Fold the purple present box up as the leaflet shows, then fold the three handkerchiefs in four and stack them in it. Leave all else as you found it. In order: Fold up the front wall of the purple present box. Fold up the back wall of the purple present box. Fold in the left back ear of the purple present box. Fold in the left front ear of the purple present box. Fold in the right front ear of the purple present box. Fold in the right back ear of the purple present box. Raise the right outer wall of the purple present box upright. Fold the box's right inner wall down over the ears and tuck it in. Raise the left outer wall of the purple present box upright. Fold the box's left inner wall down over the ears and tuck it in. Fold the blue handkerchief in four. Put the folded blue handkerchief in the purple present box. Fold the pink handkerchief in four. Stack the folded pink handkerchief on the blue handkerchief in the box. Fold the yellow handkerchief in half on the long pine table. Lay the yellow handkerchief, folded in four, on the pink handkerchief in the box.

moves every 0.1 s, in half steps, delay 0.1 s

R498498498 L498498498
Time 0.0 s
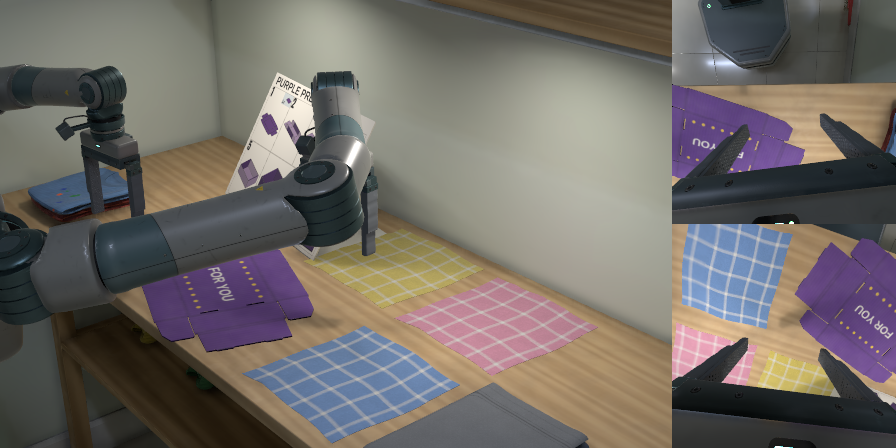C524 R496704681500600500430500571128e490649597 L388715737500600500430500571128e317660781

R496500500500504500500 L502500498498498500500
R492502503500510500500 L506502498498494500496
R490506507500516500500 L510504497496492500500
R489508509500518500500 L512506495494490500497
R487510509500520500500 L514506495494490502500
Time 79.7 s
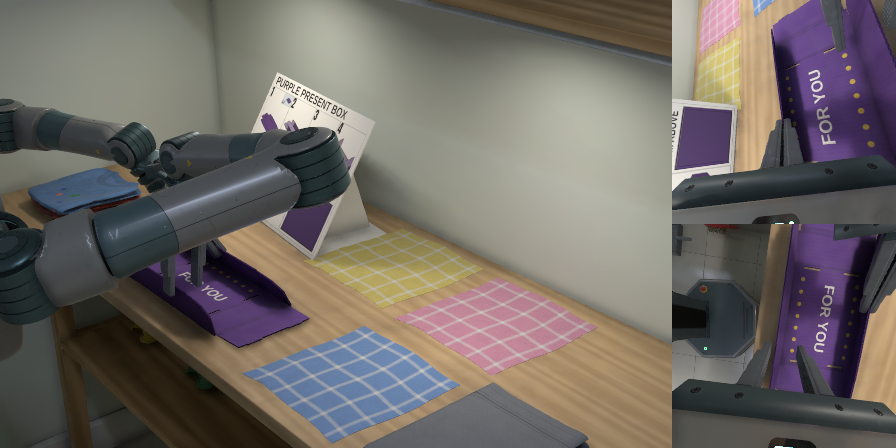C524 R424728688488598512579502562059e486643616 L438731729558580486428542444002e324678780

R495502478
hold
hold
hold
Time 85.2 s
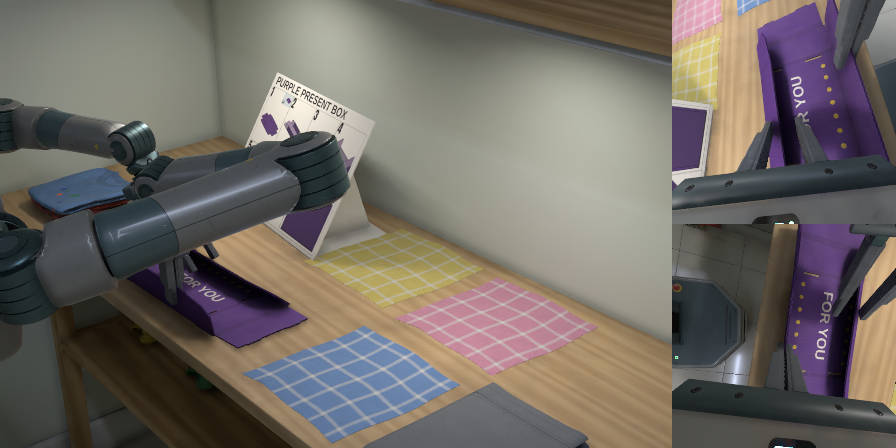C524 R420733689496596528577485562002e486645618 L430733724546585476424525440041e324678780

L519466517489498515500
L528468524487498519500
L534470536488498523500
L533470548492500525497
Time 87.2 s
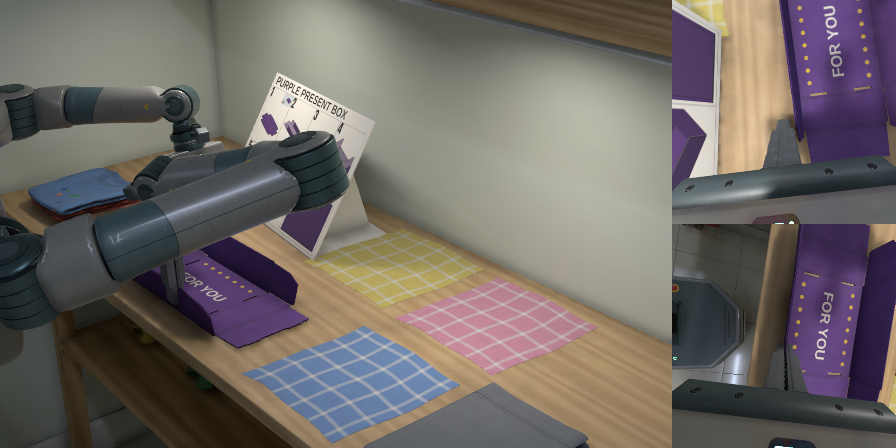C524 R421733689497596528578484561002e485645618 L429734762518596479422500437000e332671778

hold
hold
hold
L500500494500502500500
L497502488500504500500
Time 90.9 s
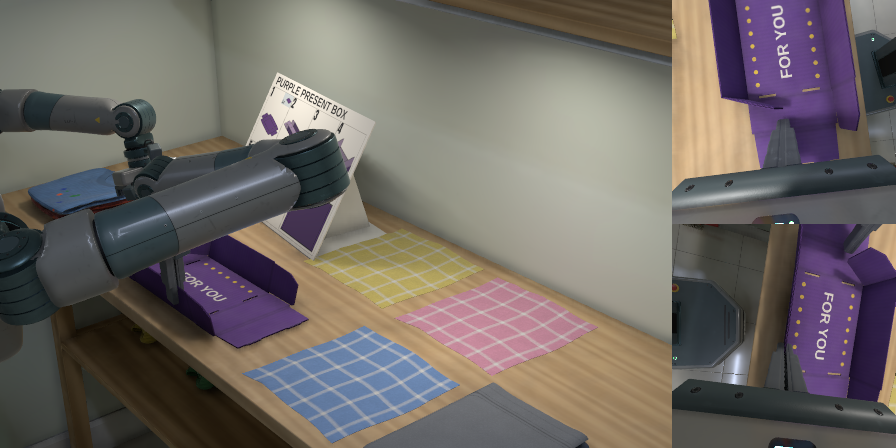C524 R421733689497596528578484561002e485645618 L406736748518596478421501438000e313671782

L371494467
L380496446e402498499
L401498436e423496495
L421498433e446496496
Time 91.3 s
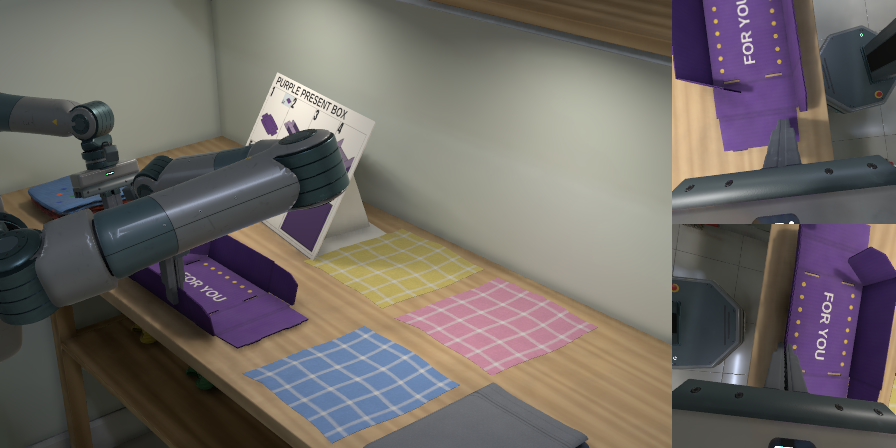C524 R421733689497596528578484561002e485645618 L386735744518596479421501438000e294671782

L453500433e482500499
L481502433e514500501
L508506433
L522506438
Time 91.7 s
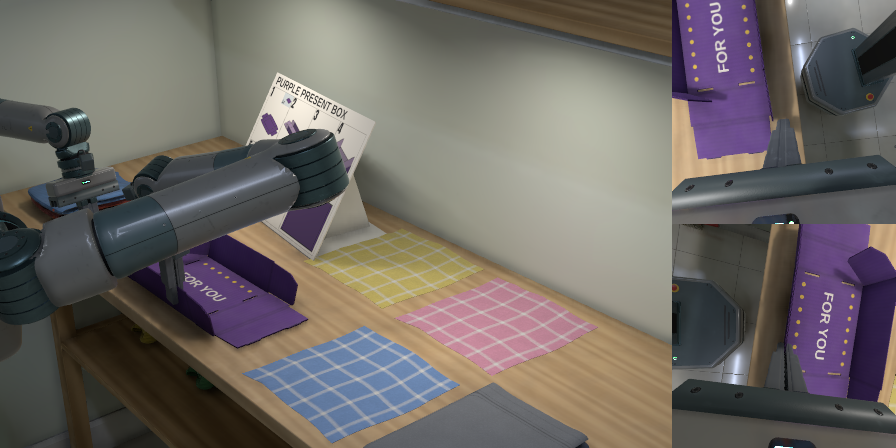C524 R421733689497596528578484561002e485645618 L378736734518596479421501438000e288670782

L521504452
hold
hold
hold
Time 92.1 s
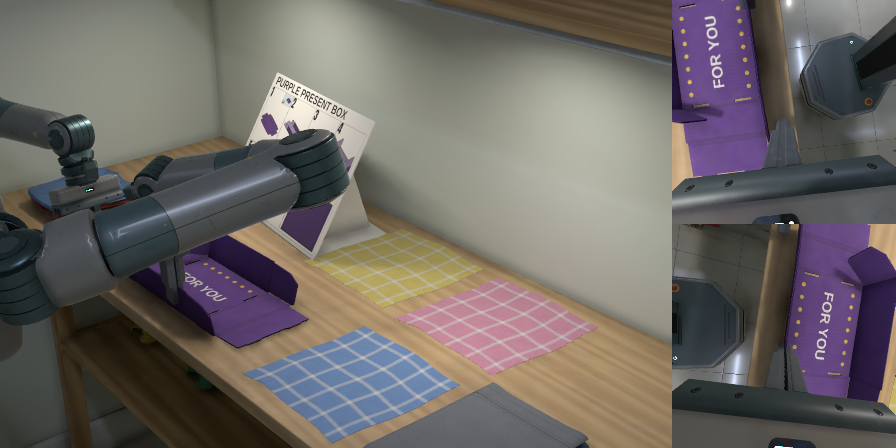C524 R421733689497596528578485561002e485645619 L381737727517596479421500438000e295671782

hold
hold
hold
L502498498
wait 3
L520500499
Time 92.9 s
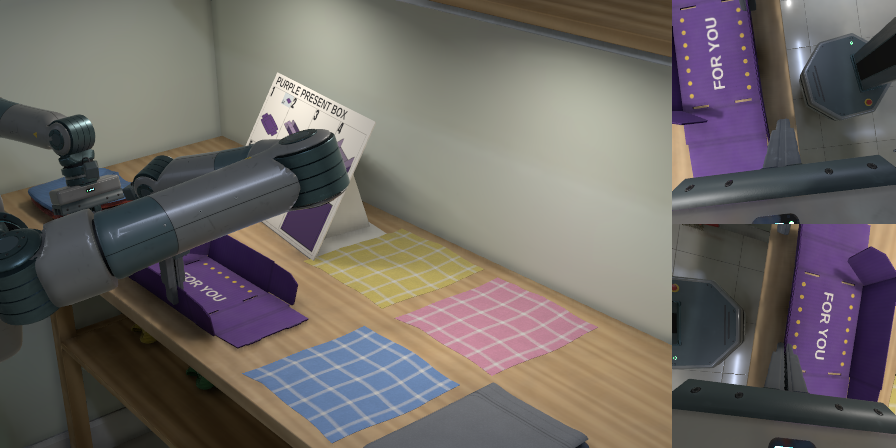C524 R421733689497596528578484561002e485645618 L382736727517596478421500439000e296671782

L538500503
L547500515
L546500527
L542498531
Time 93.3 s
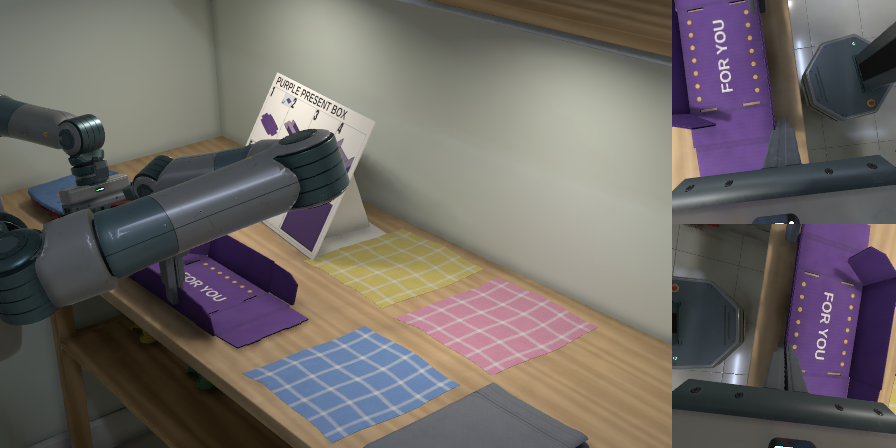C524 R421733689497596528578485561002e485645618 L387737728517596478421500439000e300671782

L542500531
L550500525
L555500514e548496499
L562502502
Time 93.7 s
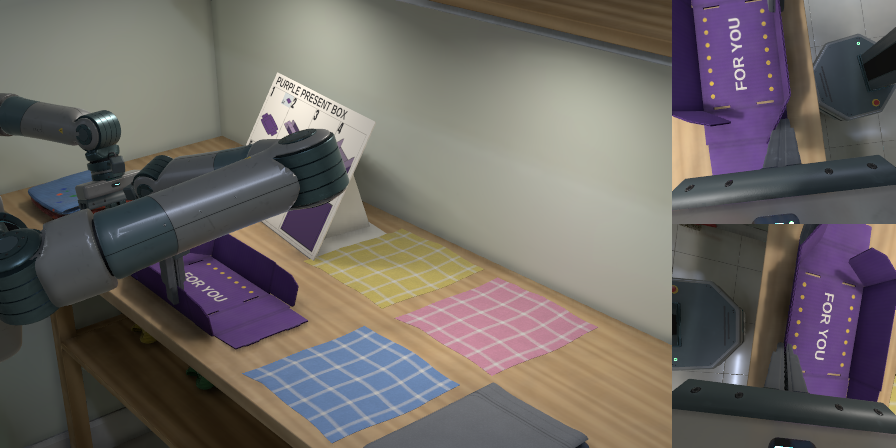C524 R421733689498596528579484559002e485645619 L394736732517596478421500439000e304671782

L565500488
L559498476
L550498469
L540498465
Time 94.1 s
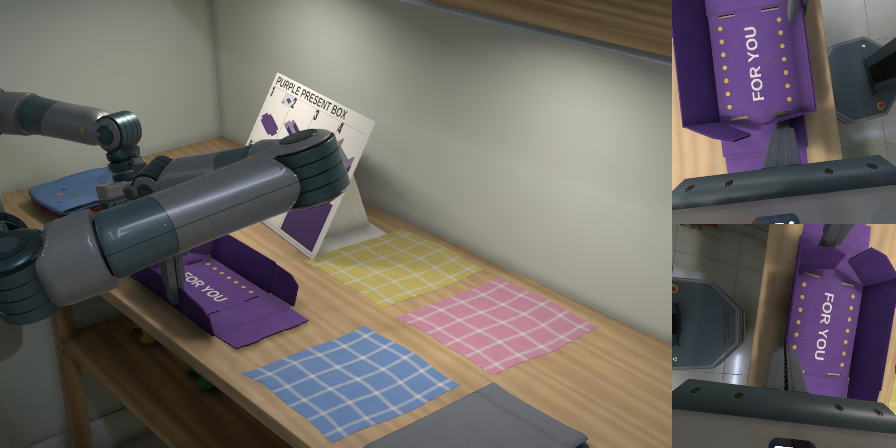C524 R421733689498596528578484560002e485644619 L404737731517596478421500439000e314671782

L531498462
L522498464
L516498467
L508498473
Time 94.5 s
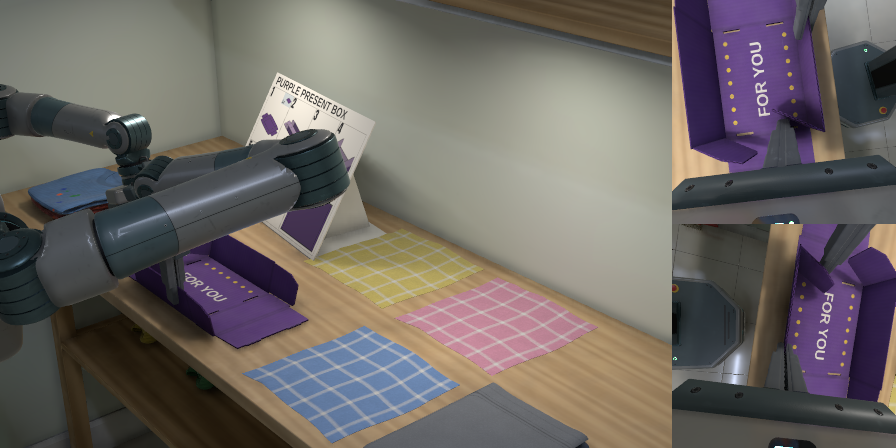C524 R421733689497596528578484561002e485645618 L409737726517596478421500439000e322671780

L505498480
hold
L499498492
hold
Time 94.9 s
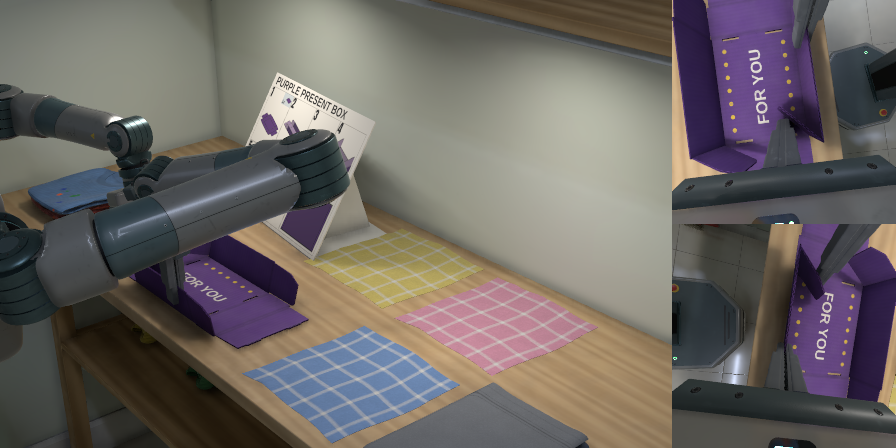C524 R421733689497596528578484561002e485645618 L410737723517596479421500439000e325671780

hold
hold
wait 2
L491498513
L484498525
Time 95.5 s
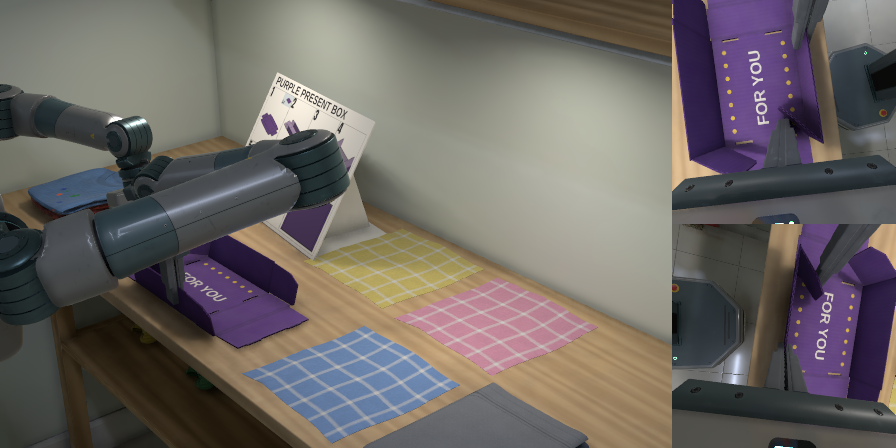C524 R421733689497596528578484561002e485645618 L410737723517596478421500439000e325671780

L476496536
L475494540
L475488542
L477478546e462486505
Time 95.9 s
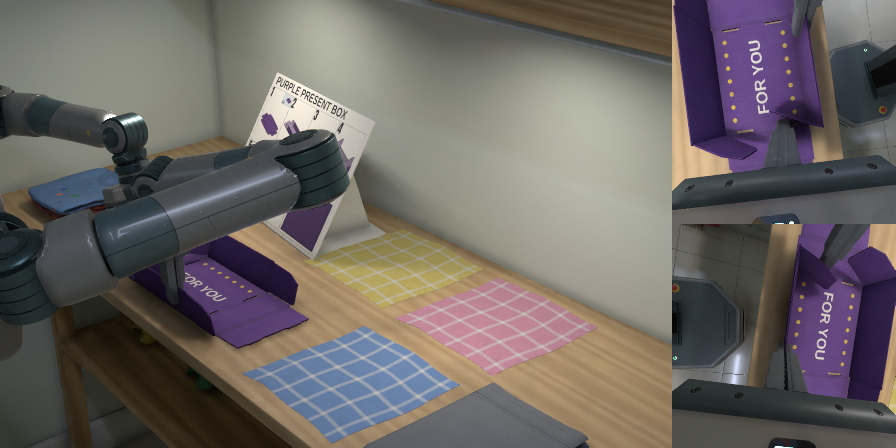C524 R421733689497596528578485561002e485645618 L406736728517596478421500438000e320671781

L481462547e466476504
L489446547500500500510
L509430538500500500507
L532422528500500500512
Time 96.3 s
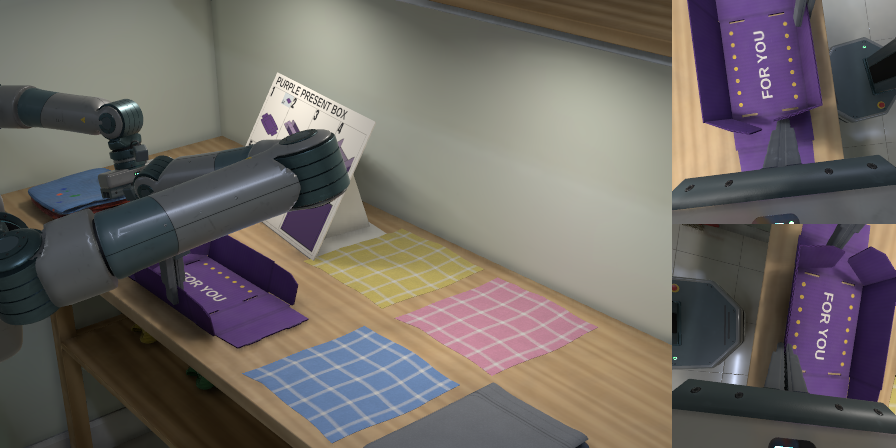C524 R421733689497596528578484561002e485645618 L404731736517596478421500438000e314668782

L555430516498500502500
L575446509494500504519
L596468500488500507500
L612484490482500507515
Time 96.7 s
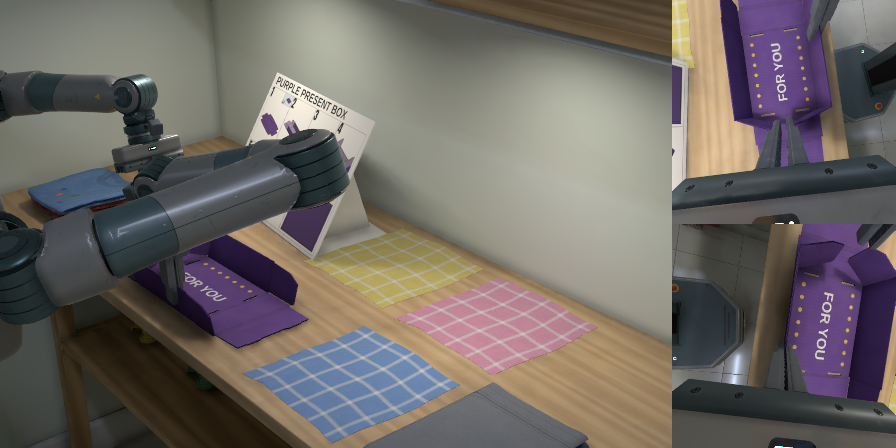C524 R421733689497596528578484561002e485645619 L412720739516596476421498439019e319663781

L625494482478498507500
L629500477476498508504
L619502474476498508500
L601502475478498507500
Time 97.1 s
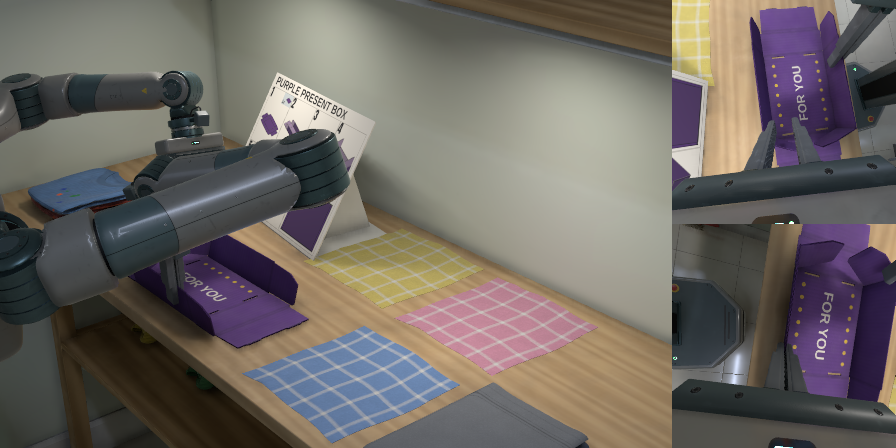C524 R421733689497596528578484561002e485644619 L432719737511593465422487439029e338665776

L569504479482498507500
L541508485484498507500
L519518491488498505500
L506532494492498503495
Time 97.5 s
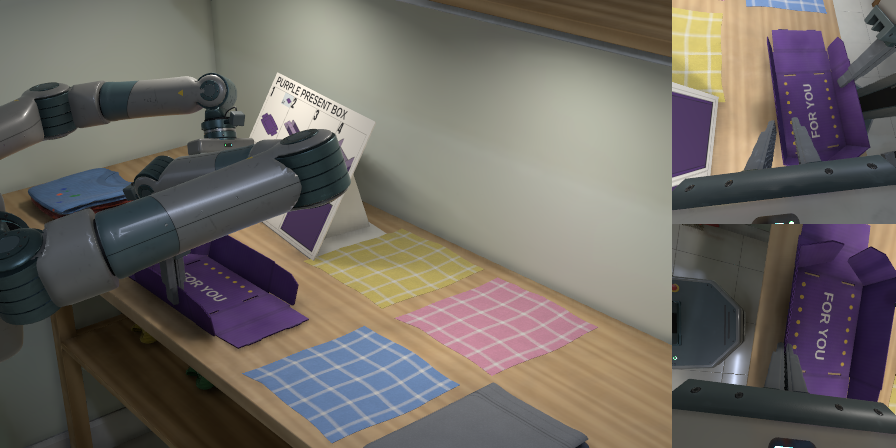C524 R421733689497596528578484561002e485644619 L443720734507589455423477440029e353668769

L498546496496500502500e510528495
L494556496498500502496e506528498
L492558495
L491556493498500502500
